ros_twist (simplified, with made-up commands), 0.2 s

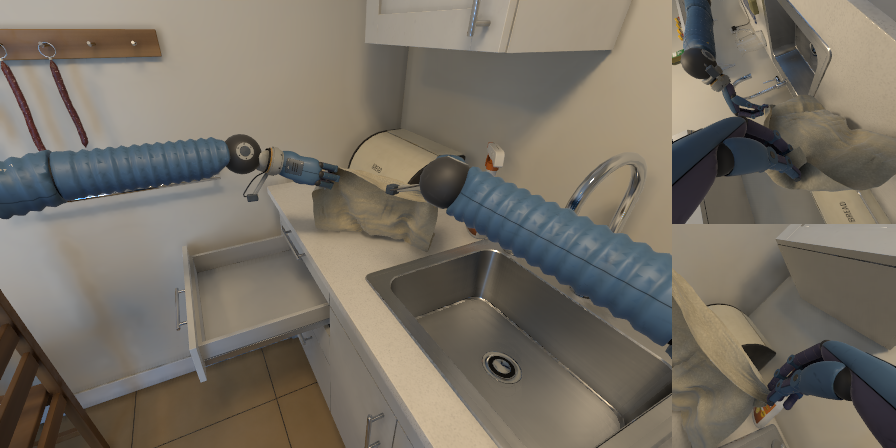R 983 -148 1119, 58 -1 -82, 82 -1 58, 0, tips 15 37 143, 24 49 143, 5 46 141, -11 42 137. L 983 145 1116, 89 -16 -42, 18 98 0, 0, tips 14 -37 144, 23 -49 142, 6 -52 142, -11 -46 137. Camera 241 -167 1457, 80 31 -51, 36 -93 0

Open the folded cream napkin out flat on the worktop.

right_twist: {linear: {x: -0.036, y: -0.003, z: -0.026}, angular: {x: 0.00, y: 0.05, z: 0.00}}
right_gripper: {position: 0.000}
right_thumb: {thumb_x: 0.000, thumb_y: 0.000, thumb_z: 0.000}
right_index: {index_x: 0.000, index_y: 0.000, index_z: 0.000}
right_middle: {middle_x: 0.000, middle_y: 0.000, middle_z: 0.000}
right_ring: {ring_x: 0.000, ring_y: 0.000, ring_z: 0.000}
left_twist: {linear: {x: -0.029, y: 0.002, z: -0.031}, angular: {x: 0.00, y: 0.07, z: 0.04}}
left_gripper: {position: 0.001}
left_thumb: {thumb_x: 0.000, thumb_y: 0.000, thumb_z: 0.000}
left_index: {index_x: 0.000, index_y: 0.000, index_z: 0.000}
left_middle: {middle_x: 0.000, middle_y: 0.000, middle_z: 0.000}
left_ring: {ring_x: 0.000, ring_y: 0.000, ring_z: 0.000}
